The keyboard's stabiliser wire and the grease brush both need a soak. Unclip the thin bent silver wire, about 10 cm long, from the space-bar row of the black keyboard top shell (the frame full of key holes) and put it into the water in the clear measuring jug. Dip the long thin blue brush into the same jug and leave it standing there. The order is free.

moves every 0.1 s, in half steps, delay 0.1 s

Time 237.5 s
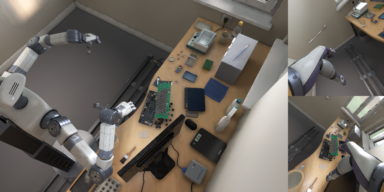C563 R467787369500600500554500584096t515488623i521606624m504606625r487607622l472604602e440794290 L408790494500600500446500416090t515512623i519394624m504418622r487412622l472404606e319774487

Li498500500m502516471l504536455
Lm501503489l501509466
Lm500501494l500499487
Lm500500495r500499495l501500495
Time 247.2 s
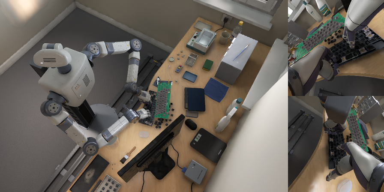C563 R487879400493600494573509568096t515488623i521606624m504606625r487607622l472604602e410838334 L496885432500600500401500516000t518463606i519443608m506456575r490460566l479461560e474818518

hold
hold
L499502497
L497504497
L497504497
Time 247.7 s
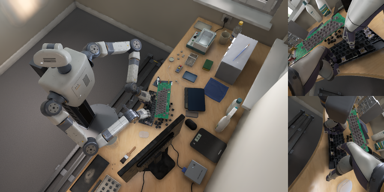C563 R487879400493600494573509568096t515488623i521606624m504606625r487607622l472604602e409838335 L496885432500600500401500516000t518463606i519443608m506456575r490460566l479461560e474818517

hold
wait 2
L500502500502502501500
L498506499
L498510499
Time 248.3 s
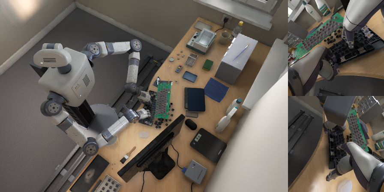C563 R487879400493600494573509568096t515488623i521606624m504606625r487607622l472604602e409838334 L495886431500600500401500517000t518463606i519443608m506456575r490460566l479461560e474818517

L500510500
L500510500
L500508500
L500508500
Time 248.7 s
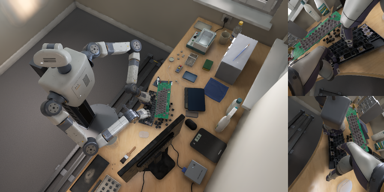C563 R487879400493600494573509568096t515488623i521606624m504606625r487607622l472604602e409838334 L495888431500600501401500517000t518463606i519443608m506456575r490460566l479461560e474819517

L500510500
L500500500
Lt500501501
hold
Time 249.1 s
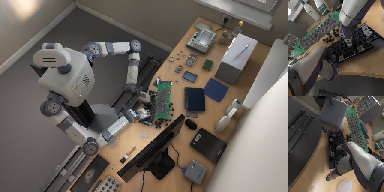C563 R486879400493600494573509568096t515488623i521606624m504606625r487607622l472604602e409838334 L495888431500600501401500517000t518463605i519443608m506456575r490460566l479461560e474819517

hold
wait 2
Lt500500501i500501500
L502502501t500496501i500505500
hold
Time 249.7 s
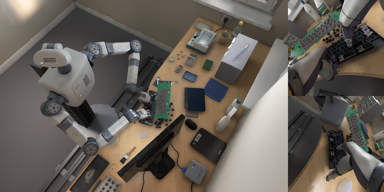C563 R487879400493600494573509568096t515488623i521606624m504606625r487607622l472604602e409838334 L495888431500600501401500517000t517462606i519445608m506456574r490460566l479461560e474819517

L502504501t500496500i500504500
Lt500499500i500501499
Lt501495496i502507495m500500498r500500498l500500499
Lt502488492i503514491m500500497r500500497l501500497
Lt503484489i504517487m500500497r500500497
L498504499m500500497r500500497l501499497
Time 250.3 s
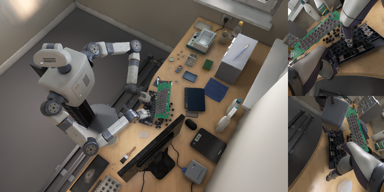C563 R487879400493600494573509568096t515488623i521606624m504606625r487607622l472604602e409838334 L495888431500600501401500517000t518460606i520447608m506456573r490460565l479461558e474819517

Lt503483488i504518487m500500497r500500497
Lm500500497r500500497l500500498
L497506501m500500497r500500497l500500498
hold
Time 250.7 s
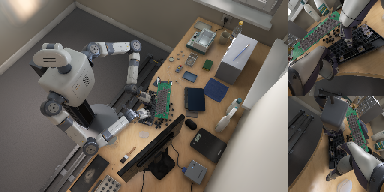C563 R487879400493600494573509568096t515488623i521606624m504606625r487607622l472604602e409838334 L495888431500600500401500517000t517460606i519446608m507456568r490460560l479460554e474819517

Lm500500497r500499497l500499498
hold
Lt503483489m500500497l500499498
Lm500499498r499499499
hold
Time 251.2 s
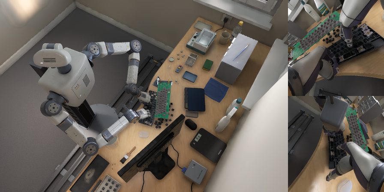C563 R487879400493600494573509568096t515488623i521606624m504606625r487607622l472604602e409838334 L495888431500600500401500517000t517459606i519446608m507456564r490459557l478459552e474819517

R501502498
R499512497 Lm500499499r500499499l500499499
R497522497
R495526496498502499500
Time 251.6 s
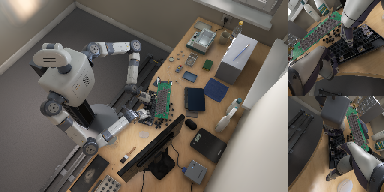C563 R486881399493600494573509568096t515488623i521606624m504606625r487607622l472604602e409839335 L495888431500600500401500517000t517459606i519446608m507455563r490458556l478458551e474819517

R494524494
R490528492 L499504502
R491534490499500504500 L499502502
L500498500
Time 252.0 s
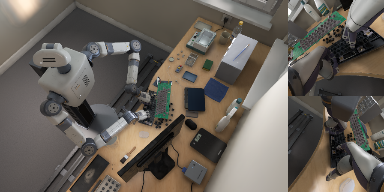C563 R486883399497600496574506567096t515488623i521606624m505609624r487607622l472604602e407840334 L495888431500600500401500517000t517459606i519446609m507454562r490458556l478458551e474819517

R494530494m499497503 L500496500
Rm499495504 L500494500
L500490500
Rm498495504 L502488501
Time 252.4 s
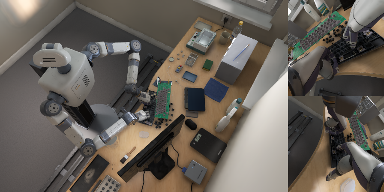C563 R485883399498600497574503567096t515488623i521606624m505609624r487607622l472604602e405841333 L495888431500600501401500517000t517459607i519447609m507454562r490458556l478458551e474819517

Rm498494504 L503484499t504482487i505519485r500499500
L502490501t503485490i503515489
Rm498493503 L504492499t503488493i503512492m500501501r500500501l501501501
Rm498493503 Lt502491495i502509494m500501502l501501502
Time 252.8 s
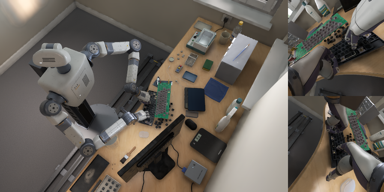C563 R485883399499600498574503568096t515488623i521606624m505609625r487607622l472604602e405841333 L495885432500600501401500517000t517458606i519449608m507455563r490457556l478458551e474818517

Rm498493503 Lt501494497i501506496m500501503r500501502l501501502
Rm498492503 Lt501497498i501504497m500501504r500501503l500501503
Lm500501504r500501504l500501503
hold
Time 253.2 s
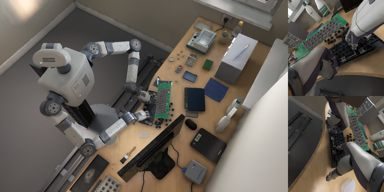C563 R485883399499600498574502568096t515488623i521606624m504608625r487607622l472604602e405841333 L495884432500600501401500517000t517458606i519449608m507457567r490458560l478460554e474818517

Rm498491503 Lm500500503r500501502l501500502
hold
Rm498490503 L505504498
hold
Rm498490503
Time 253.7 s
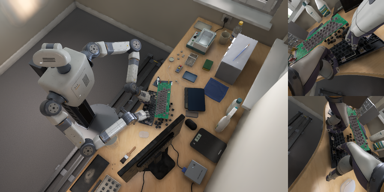C563 R485883399499600498574502568096t515488623i521606624m504608625r487607622l472604602e405841333 L495885431500600501401500517000t517458606i519449608m507457570r490459562l479460556e474818517

Rm498490503 L504502499
hold
Rm498489503
R496526492 L503498499
R498520493 L503492499
R501512496 L503484499
R504502499m499488503 L504478499
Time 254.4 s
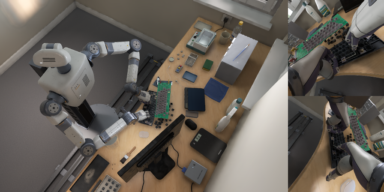C563 R485883399498600497573503568096t515488623i521606624m504608625r487607622l472604602e405841333 L495884431500600501401500517000t517458606i519449608m507457570r490459562l479460556e474818517

R506484500m499489503 L503468499
R503462499 L500460500
R500428500m500499500 L496448499
R496402499m501508498 L493434495e513474500
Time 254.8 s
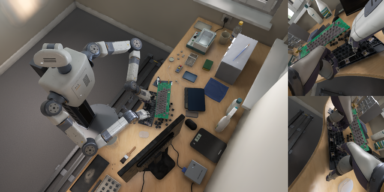C563 R486878399494600495574508567096t515488623i521606624m503596628r487607622l472604602e409838333 L496877431500600501401500517000t517458606i519449608m507457570r490459562l479460556e475815518

R493388495m501509497 L494424494e516470497
R492388493m501507498 L494424494e516470495
R491388490 L494426494e515474494
R491390490 L492428493e514476490
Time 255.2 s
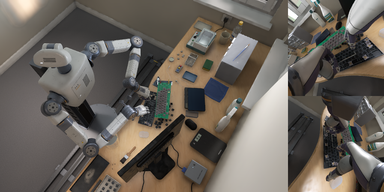C563 R485856398494600494574509567096t515488623i521606624m504606625r487607622l472604602e415829330 L494862430500600500401500517000t517458606i519449608m507457570r490459562l479460556e478809518

R482400483500502500500 L489434488e516480484
R473414469500506500500 L485440482e519484475
R456436449500514500500 L481450474503506497500
R444454430501522498500 L478458467505516491500
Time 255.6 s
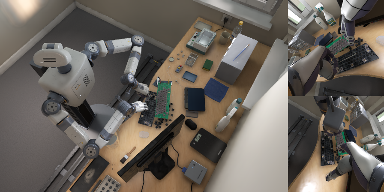C563 R481838395494600494575508566096t515488623i521606624m504606625r487607622l472604602e417824327 L492850428500600500401500517000t517458606i519449608m507457570r490459562l479460556e481806515

R433468418501528498500 L471466460508526488500t502496498i501504498r500500501
R430476414501528498500 L467474455510532484500
R428478414500528500500 L464482452510534482500
R428478414500528500500 L461490446510534482500
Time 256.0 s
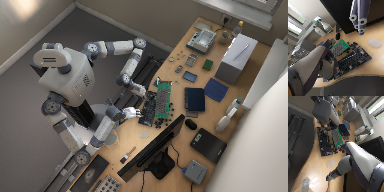C563 R467830377495600496586506550096t515488623i521606624m504606625r487607622l472604602e401821312 L486842420510599505407507535000t518458606i520449608m507457570r490459563l479460556e486805503

R428478414500528500500 L460494444510534482500e518496430
R428478414501528498500 L461496442510534482500e517492427
R429480412501528498500 L460496444510534482500
R428478414501528498500 L460496444510534482500
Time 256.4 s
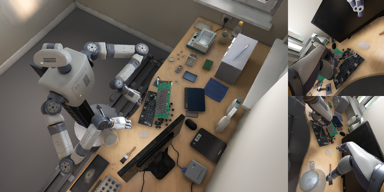C563 R453825360496600498595505532096t515488623i521606624m504606625r487607622l472604602e380817301 L479840409524597509419515557000t518458606i520449608m507457570r490459563l479460556e489805489

R428478414500528500500 L460494444510534482500
R428478414500528500500 L460494444510534482500
R434480420500524500500 L463496449510532482500e503488437
R442482429501522498500 L467498455508528484500e502484446
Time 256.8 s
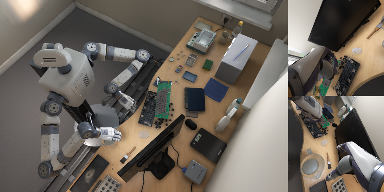C563 R439821343496600499599504513096t515488623i521606624m504606625r487607622l472604602e353806295 L472839397538592509437519575000t518458606i520449608m507457570r490459563l479460556e490803475

R449484438501520498500 L471498460506524487500
R456488449500516500500 L475498468506520489500
R466488459500514500500e401314529 L479498474505518491500
R472490465498512499500e424326542 L483498477505516493500
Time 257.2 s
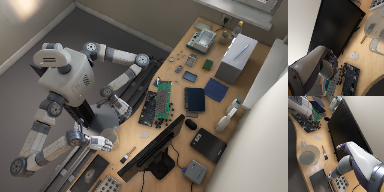C563 R429818331497600499600503501096t515488623i521606624m504606625r487607622l472604602e330777297 L467839389547588506452520585000t518458606i520449608m507457570r490459563l479460556e490801467

R473488463499512497500e438368551 L486498478504514495500
R470490464501512498500e449408550 L484498478505514493500
R460488450501516498500 L479498469506518489500
R444484430501522498500 L468498457507526486500
